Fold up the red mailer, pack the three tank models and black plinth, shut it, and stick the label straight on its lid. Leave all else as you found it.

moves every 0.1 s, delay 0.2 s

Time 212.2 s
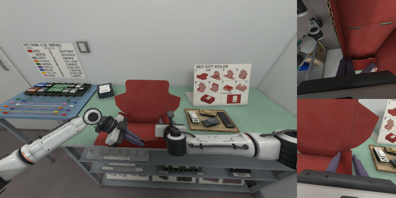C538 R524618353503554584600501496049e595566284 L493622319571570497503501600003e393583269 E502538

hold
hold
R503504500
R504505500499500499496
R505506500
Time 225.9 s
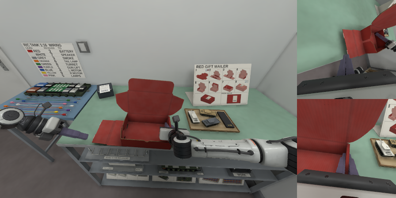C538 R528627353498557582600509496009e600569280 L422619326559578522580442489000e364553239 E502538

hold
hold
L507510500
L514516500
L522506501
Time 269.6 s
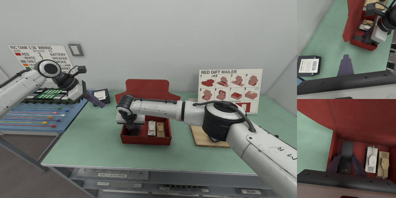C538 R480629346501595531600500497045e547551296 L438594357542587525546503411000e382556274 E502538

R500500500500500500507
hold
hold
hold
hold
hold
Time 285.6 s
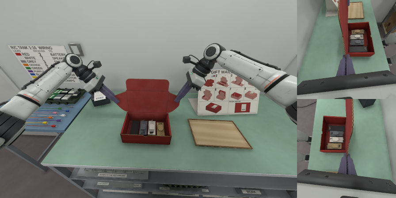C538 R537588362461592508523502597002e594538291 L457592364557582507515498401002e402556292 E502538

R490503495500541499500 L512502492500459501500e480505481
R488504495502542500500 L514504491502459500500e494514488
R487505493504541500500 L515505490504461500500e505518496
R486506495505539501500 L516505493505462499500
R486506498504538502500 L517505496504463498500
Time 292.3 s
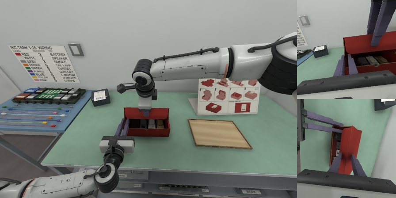C538 R497594349501594535502465594038e563514295 L469606342502517599600497498013e395591260 E502538

R501517493517500499500 L476496488500500487500
R501520491519500500500 L472498493499500489500
R501521492519500500500 L473499502499500499500
R501519493515500500512 L475500512499500510503
R501512492500500500500e495502501 L477501523499501522500
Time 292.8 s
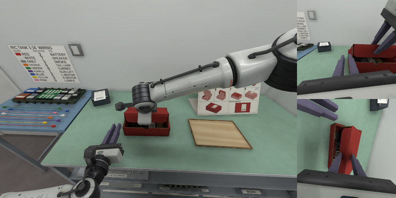C538 R497601346501582557502443582038e563512294 L459604333505517598598480498016e383585251 E502538

R501506489484500500525 L477502531498501531500
R500501490476500500500 L478502537497501537500e500486521
R499502489474500501504 L477503540497501540500e503487523
R499508489481500501500 L477502540496501539500e504488521
R499515490490500501500 L477503538496502537500e504490517
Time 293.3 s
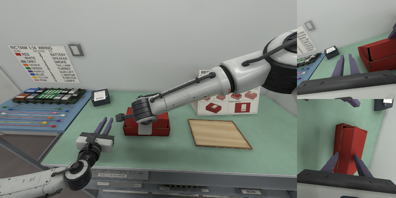C538 R497606341502586551501449586064e562513295 L446605346498521598597524497019e378576256 E502538

R499519492494500500500 L477504536497502534500e504491515
R500518495495500500500 L475506535497502532503e505492514
R500515498496500500500 L474507536498501531500e506494514
R500511499 L473509537498501530504
R500507500498500500500 L474509536498501528500
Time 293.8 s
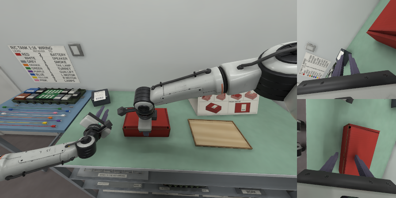C538 R497613336501595532502468595068e563519296 L433607367487522597560579491019e381570265 E502538

R500505500 L476508533498501526500
L481508527497501522500
L485506520498500517500
L492504511499500509500
hold
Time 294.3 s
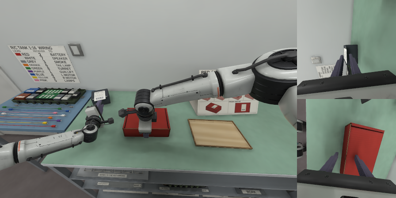C538 R497616336501595530502470595068e563521297 L419612386478516596511598486023e387569273 E502538

L500500500
hold
L499500501500500500500
R500496500 L497500507
R500490500 L495500513
R500485501 L494500515
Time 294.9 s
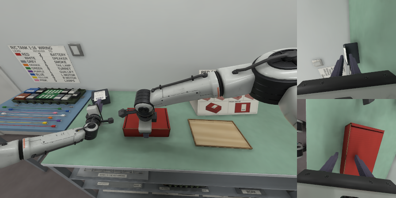C538 R497616336501595530502470595068e563521297 L418612388478515596506599486023e387569274 E502538

R501484501500500500487 L494500514500500500497
R504484505500499502500 L495500512e504497506
R509484511501499504473 L496500510e503496506
R518484520501499506500 L498500508
R524484528501499508479e535499494 L499501505
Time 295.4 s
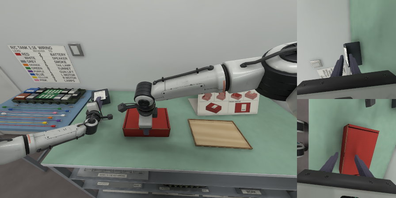C538 R499608338499596530502471596060e568518295 L414612396478515596506599486023e390569277 E502538

R529484534502498510500e539502492 L499500503
R532485537502498511486e540508491
R532487536502498511500e536512491
R530488534502498510486
R524489528502498508500 L500501499500500500497
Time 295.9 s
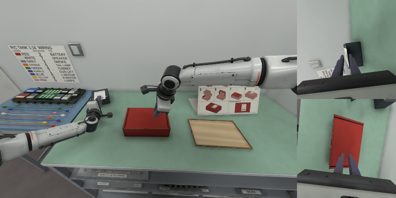C538 R513599354481593532504468595014e588520291 L414612398478515596506599486020e390568278 E502538

R518492522502499506500
R510496512
R503499504501500501500
hold
L500500500500500500483
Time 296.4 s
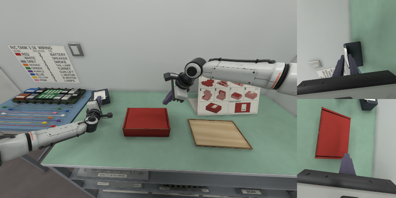C538 R523595366470589534506466594000e594525289 L414612398478515596506599486017e390569278 E502538

R500500500500500500500
hold
hold
hold
hold
hold
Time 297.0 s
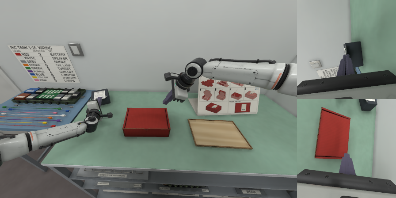C538 R523595366470589534506466594000e594525289 L414612398478515596506599486000e390569278 E502538

L500498500
L500495500
L500492499
L502490498
L506485495500501500500
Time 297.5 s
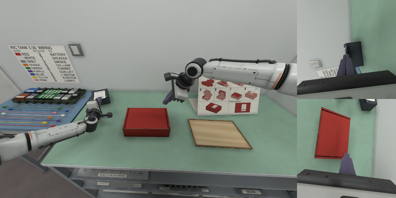C538 R523595366470589534506466594000e594525289 L414611398478515596506599486000e390568278 E502538

L512480491
L518481487500502500500
L525484485500503500500
L528491483500504500500
L531497481500504500500
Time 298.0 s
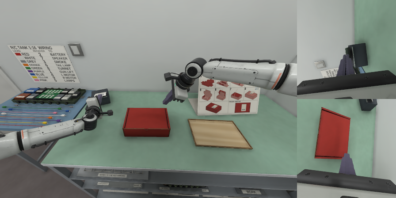C538 R523595366470589534506466594000e594525289 L420602393480516597505599485000e386565276 E502538

L535500478500504500500e503503502
L539500476501505500500e505504503
L543500475501505500500e507507503
L545501473500506500500e510509504
L548500471500506500500e512510506
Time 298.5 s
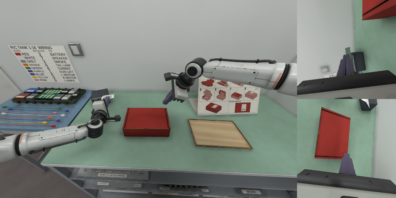C538 R523595366470589534506466594000e594525289 L437600383487515598504599485000e387566276 E502538

L549500471501506500500e515512507
L550500471501506500500e519514508
L550500471501506500500e521514508
L549500471501506500500e523515508
L548500472502506500500e525515508
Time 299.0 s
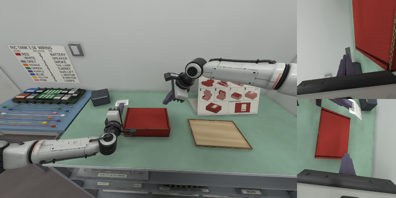C538 R523595366470589534506466594000e594525289 L463601367498515599503599485000e395572279 E502538

L545500474502506500500
L542500475501506500500
L537500477501505500500
L533500480502504500500
L528500484502503500500e521507504
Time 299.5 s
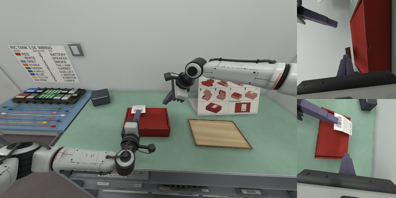C538 R523595366470589534506466594000e594525289 L488601352509512599501599488000e408580283 E502538

L522500488501503500500
L512500493
hold
L500500500
hold
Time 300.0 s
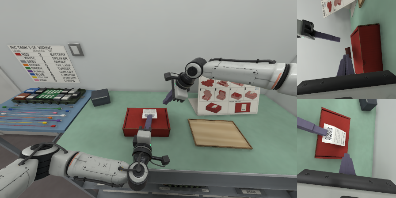C538 R523595366470589534506466594000e594525289 L502601344515510598501599490000e418584284 E502538

R498501500 L500500501
R484504502 L500505501
R469507505 L500510501
R462510505e469502513 L500514501
R465511505e470503511 L500514501
